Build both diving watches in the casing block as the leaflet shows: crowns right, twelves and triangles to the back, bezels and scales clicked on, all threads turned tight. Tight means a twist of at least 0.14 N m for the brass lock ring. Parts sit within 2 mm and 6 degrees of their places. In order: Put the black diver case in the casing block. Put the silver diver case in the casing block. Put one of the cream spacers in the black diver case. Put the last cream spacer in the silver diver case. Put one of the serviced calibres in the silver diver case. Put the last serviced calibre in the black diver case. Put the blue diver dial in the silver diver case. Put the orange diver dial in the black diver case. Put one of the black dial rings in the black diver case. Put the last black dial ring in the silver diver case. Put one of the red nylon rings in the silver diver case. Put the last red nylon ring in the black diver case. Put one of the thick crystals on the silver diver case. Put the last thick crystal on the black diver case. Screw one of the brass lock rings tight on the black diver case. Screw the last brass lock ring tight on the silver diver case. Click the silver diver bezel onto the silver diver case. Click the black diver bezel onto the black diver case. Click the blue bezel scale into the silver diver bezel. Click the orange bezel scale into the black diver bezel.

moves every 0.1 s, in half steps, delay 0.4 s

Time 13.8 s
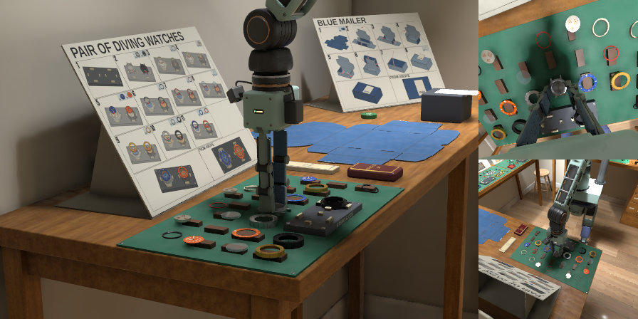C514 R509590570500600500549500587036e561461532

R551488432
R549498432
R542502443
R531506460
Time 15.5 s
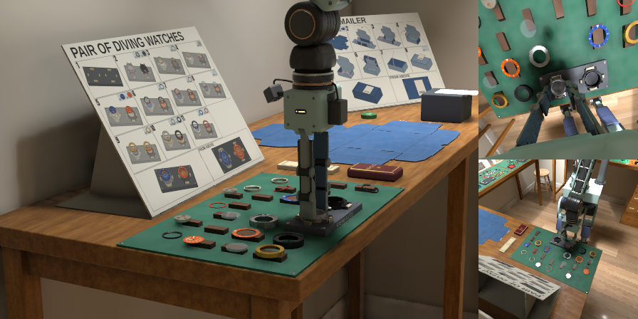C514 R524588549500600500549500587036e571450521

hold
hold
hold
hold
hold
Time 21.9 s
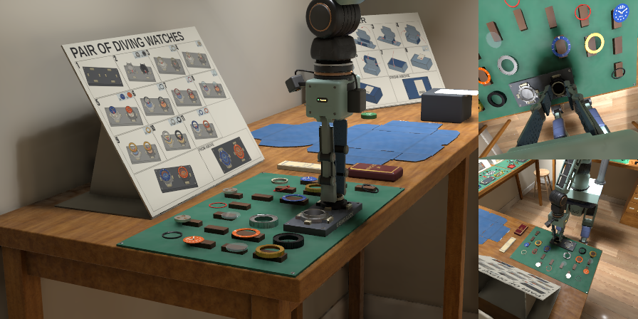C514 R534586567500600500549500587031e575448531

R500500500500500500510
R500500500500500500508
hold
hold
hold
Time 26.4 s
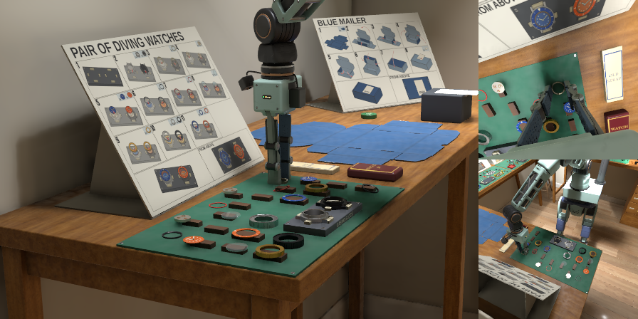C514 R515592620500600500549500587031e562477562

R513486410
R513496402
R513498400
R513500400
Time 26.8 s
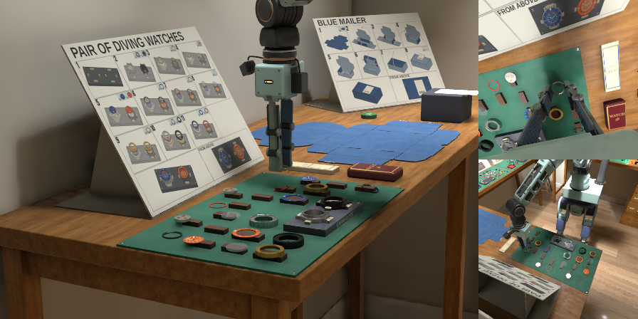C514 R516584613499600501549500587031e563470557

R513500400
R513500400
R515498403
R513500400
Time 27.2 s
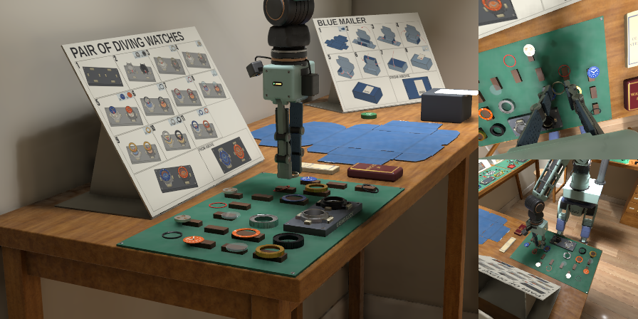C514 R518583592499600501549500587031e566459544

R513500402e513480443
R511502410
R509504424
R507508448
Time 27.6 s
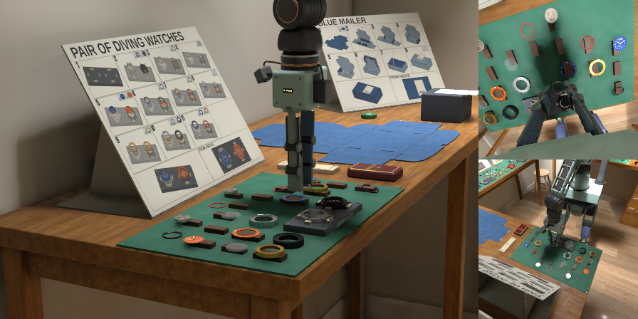C514 R521583570499600501549500587031e570452532

R504510468
R502512486
R501512496
R499510502
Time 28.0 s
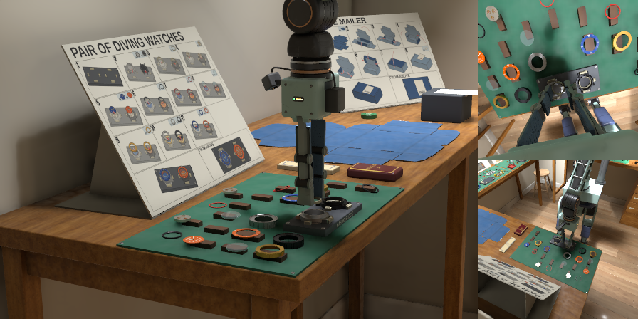C514 R524584552499600500549500587031e573449522

R499506502
hold
hold
R500500500502500501510
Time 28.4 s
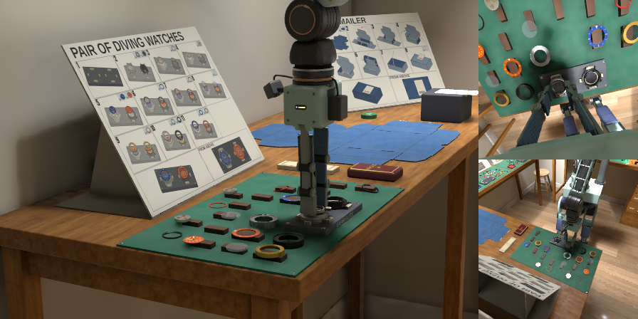C514 R524586549500600500549500587031e572449520

R500500500502500501508
hold
hold
hold
hold
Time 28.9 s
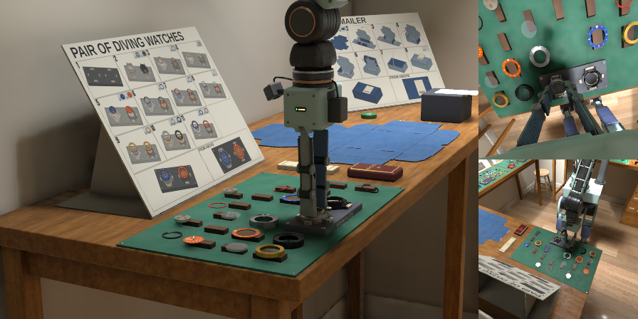C514 R524587549500600500549500587031e572449520

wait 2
R496492501500500500497
R485482502
R462484505
R436492508
R413498510
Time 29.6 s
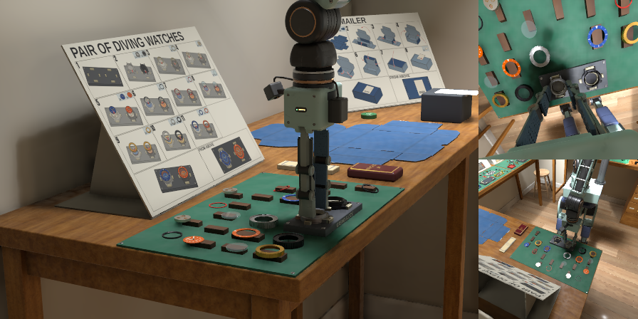C514 R524587549500600501549500587039e572449520

R402500512498500499500
R399502513
R401502514
R399502513
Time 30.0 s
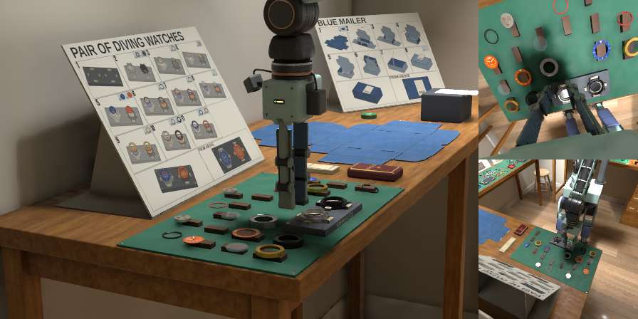C514 R514584550500600501549499587036e570451520

R402502512
R411506510
R425508510
R449512507
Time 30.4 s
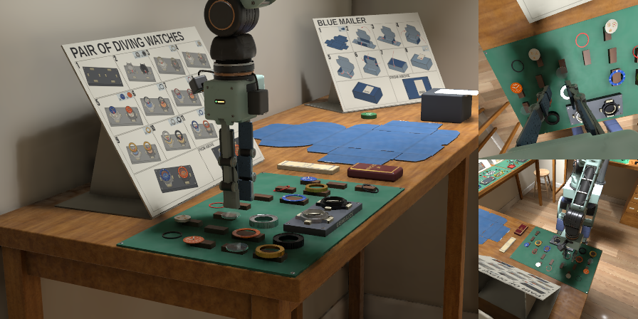C514 R492584553501600500549500587036e559464522

R472514505
R487510501
hold
hold
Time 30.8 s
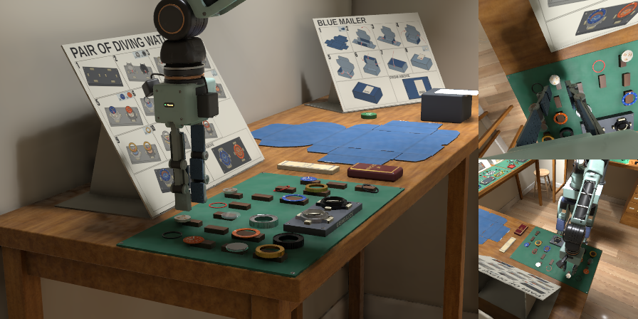C514 R474585556501600500549499587036e549480526

hold
hold
hold
R498498499
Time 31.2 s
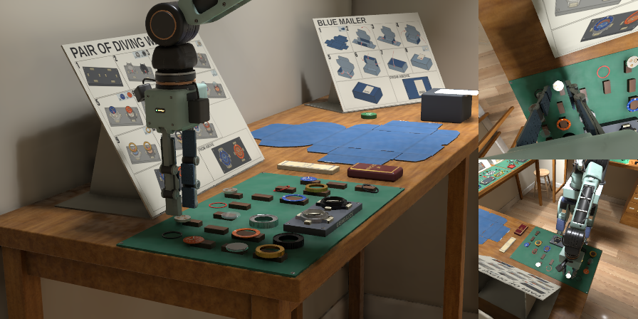C514 R471587556500600500549500587036e547484527

hold
R498500499
hold
hold
R500510500
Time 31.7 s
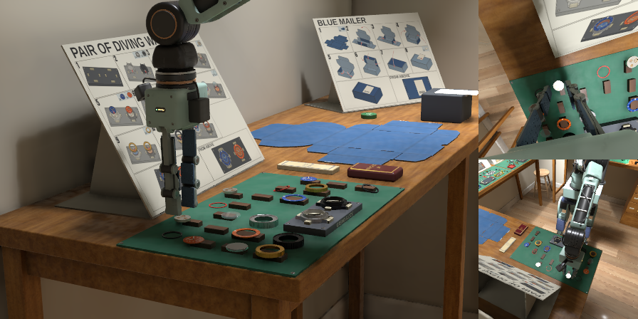C514 R471586556500600500549500587036e548484527

R500520500
R500520500
R500516500
hold
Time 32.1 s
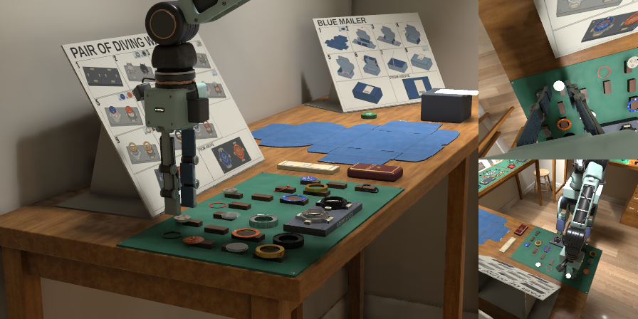C514 R471587556500600500549500587036e547484527

hold
R499500502
hold
R500500500500500500486
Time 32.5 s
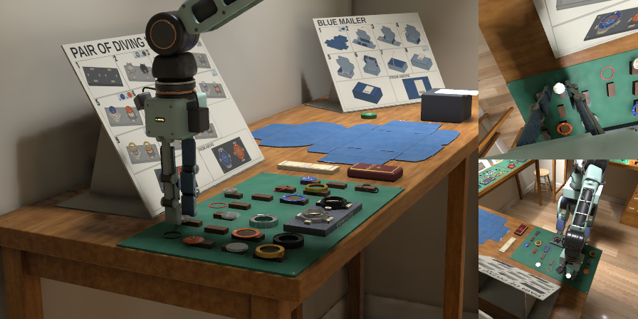C514 R471590556500600500549500587036e547486527

hold
hold
hold
hold
hold
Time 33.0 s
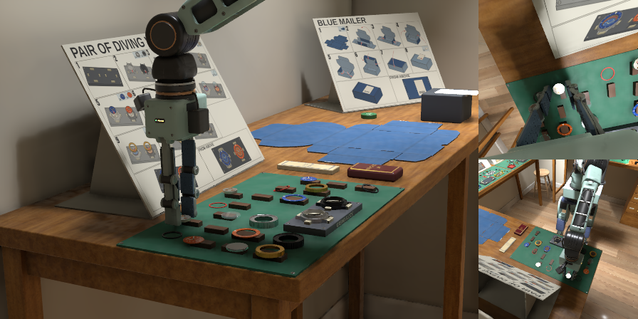C514 R471591556500600500549500587034e547486528

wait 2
R502488501
R506474500
R530466497
R555466494500502500500e529432475
R579476489
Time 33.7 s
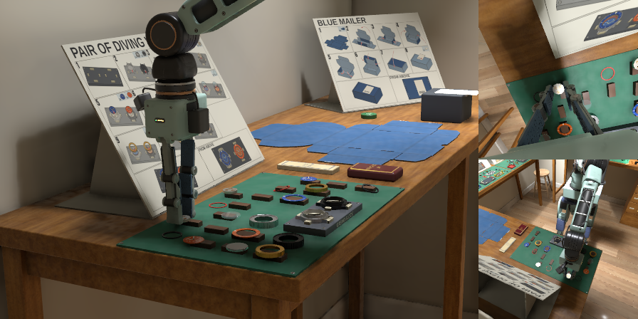C514 R471590556500600500549500587026e547486527

R597488486501502498500
R605496486
R604498488501502498500
R604500488
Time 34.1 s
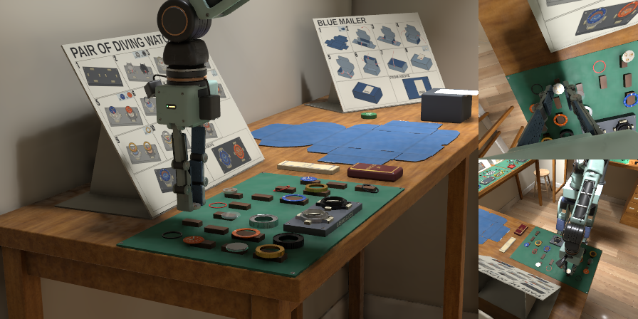C514 R477584555499600500549500587026e551476525

R602500487499502496500
R594502487499502496500
R582504488501502498500
R556508492501502498500
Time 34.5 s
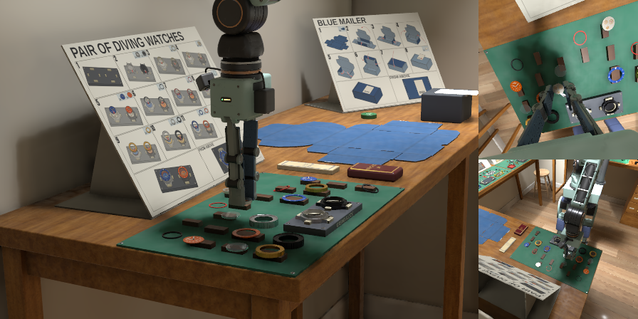C514 R499583552498600500551500586026e562460521

R532512496
R513514499499502498500
R504512501
R500508500
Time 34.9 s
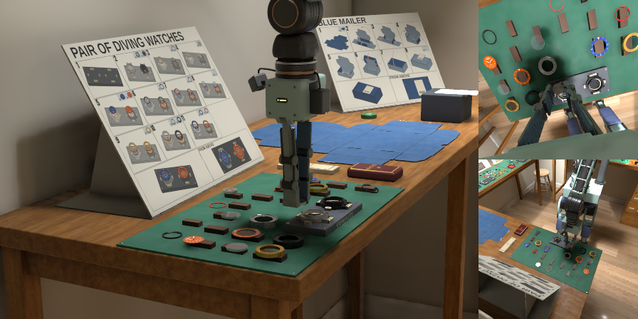C514 R519584550499600500552500586026e572450520

hold
R500502500
hold
hold
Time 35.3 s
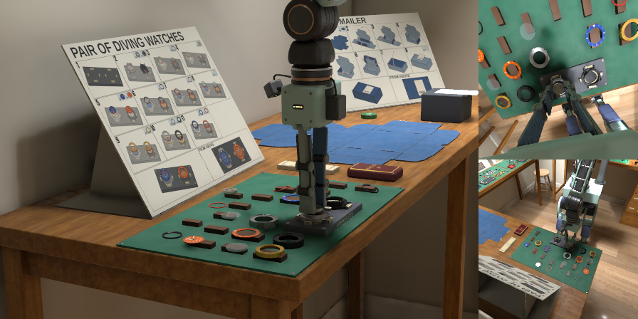C514 R524586549500600500553500585026e572449520

hold
R500500500500500500510
R500500500500500500508
hold
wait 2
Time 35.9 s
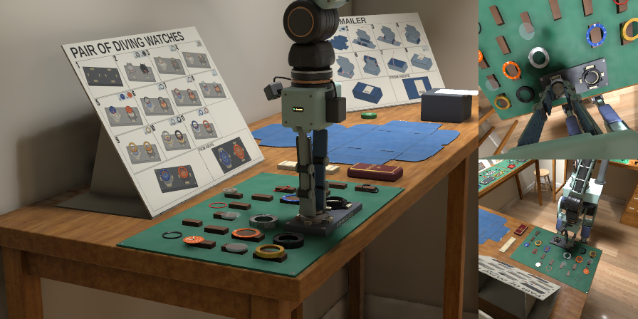C514 R524587549500600500553500585026e572450520

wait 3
R497490505500500500503
R490482514
R473484539500498500500
R457492561
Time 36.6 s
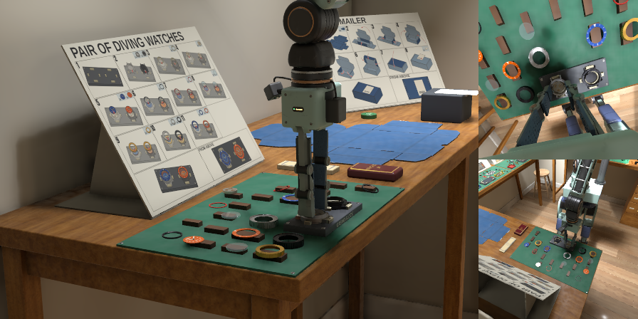C514 R524587549500600500553500585034e572450520

R445498579500498500500
R441502584e461544538
R441502586500498500500e461548539
R438500589e463552548
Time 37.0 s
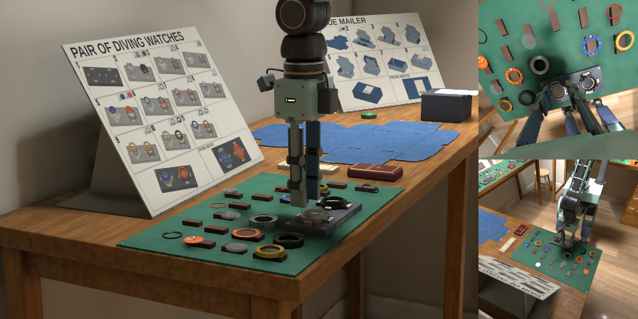C514 R520584555500600500552500585037e571450522

R438502587499498502500e468554552
R441502586
R444504581501498502500
R451508570501496502500
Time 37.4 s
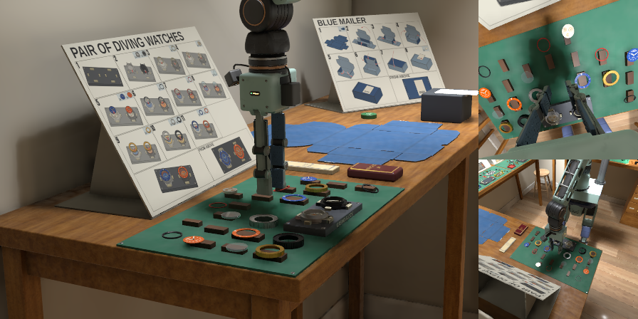C514 R507584573501600500551500586037e563459531

R465512547
R480514528
R491510510
R498504501
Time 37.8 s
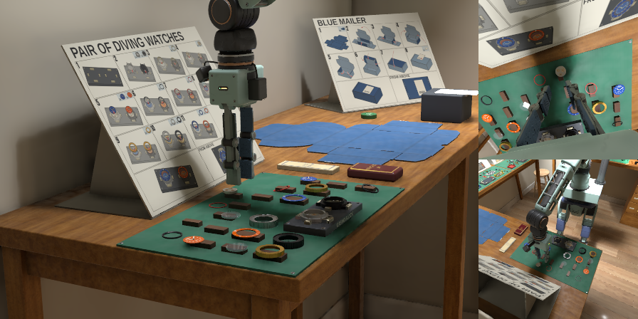C514 R494584592501600500550500587037e556473543

hold
hold
R500510500
R500518500
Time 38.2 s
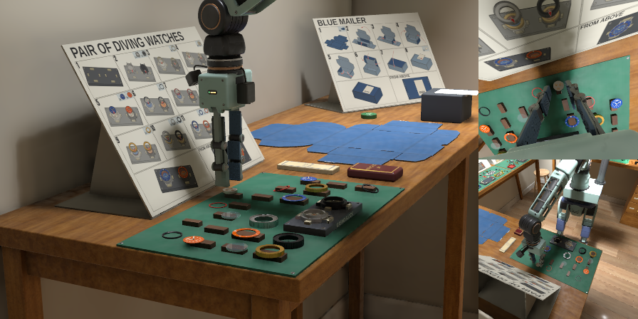C514 R491586597500600500549500587037e554481548

R500520500
R499514502
hold
R500502500
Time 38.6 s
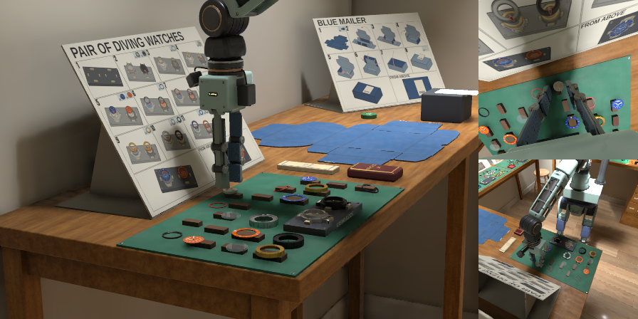C514 R491588597500600500549500587037e553481548

hold
hold
R500500500500500500485
hold
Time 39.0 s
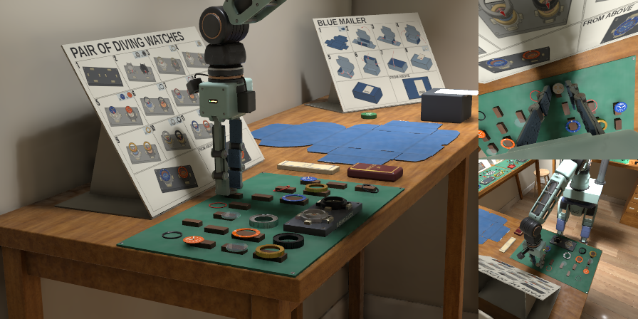C514 R491590597500600500549500587037e553482549

hold
hold
hold
hold
R500488500
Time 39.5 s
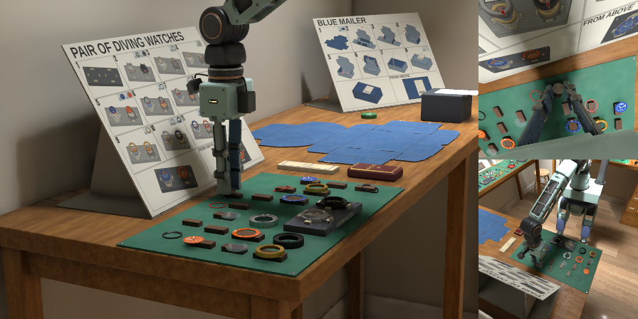C514 R491590597500600500549500587026e553482549

R505476497
R523466483
R545464468
R566476453
R580490444
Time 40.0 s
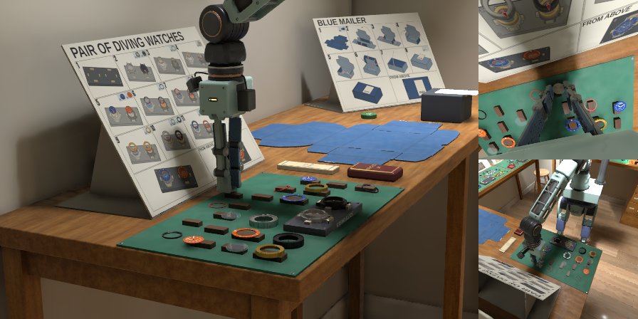C514 R491589597500600500549500587026e553482548

R586498440
R588498440e539442461
R585498442
R583498443
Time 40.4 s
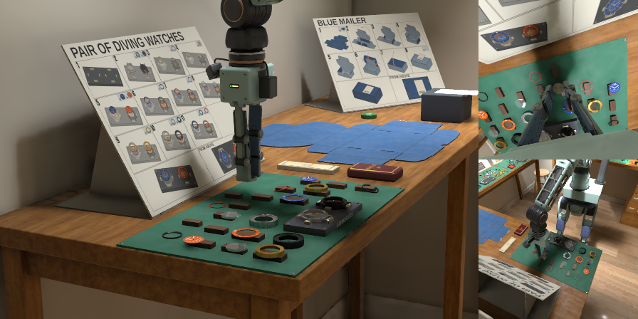C514 R502583589499600500549500587026e559469543

R578500448499502498500
R565504455
R545510468
R525512482
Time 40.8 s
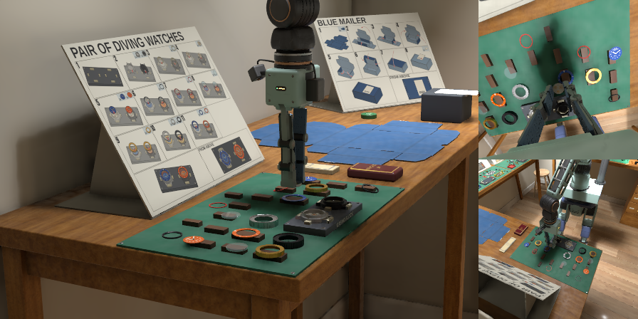C514 R521583576499600500549500587026e568455535

R510514492
R503512497
R502510501
R499506502
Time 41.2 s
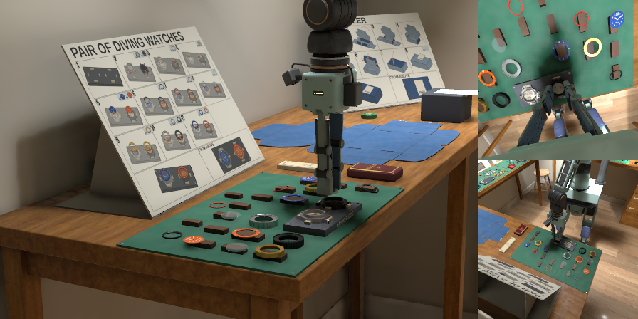C514 R533584567499600500550500587026e576447531

hold
hold
hold
R500500500500500500510
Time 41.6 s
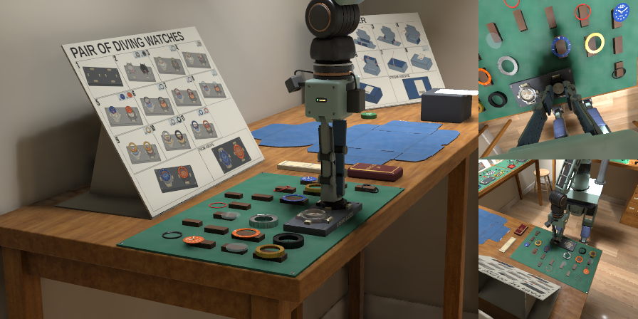C514 R534587567500600500550500587026e575448531

R500500500500500500508
hold
hold
hold
hold
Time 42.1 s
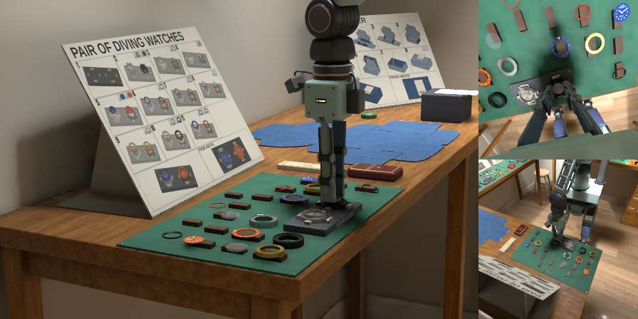C514 R534587567500600500550500587028e574448531

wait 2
R499492504500500500508
R499484512
R494484538
R490490562
R489496584
R488500594
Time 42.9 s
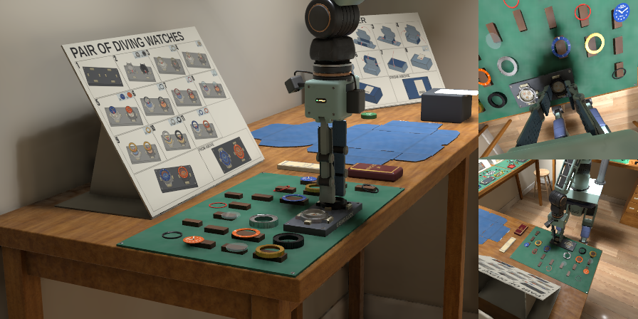C514 R534586567500600500550500587034e575448531

R487502598
R485502597502498501500
R486500595e482536547
R488500596e482540547
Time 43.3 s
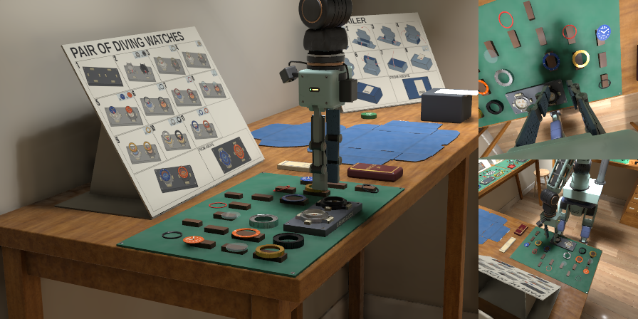C514 R532584580500600500550500587042e574450537

R488506588
R490514572
R492518546
R496518522
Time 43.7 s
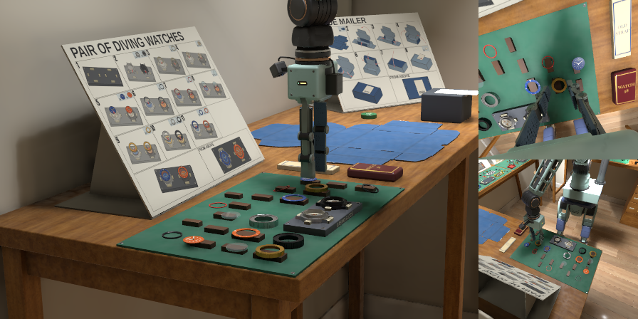C514 R529584601500600500549500587042e570457548

R498512508
hold
R500500500500500500500
hold
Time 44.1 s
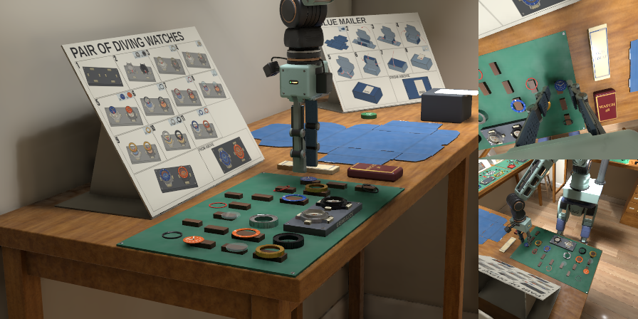C514 R527586617500600500549500587042e567466558

hold
R502510501
R502518501
R500520500
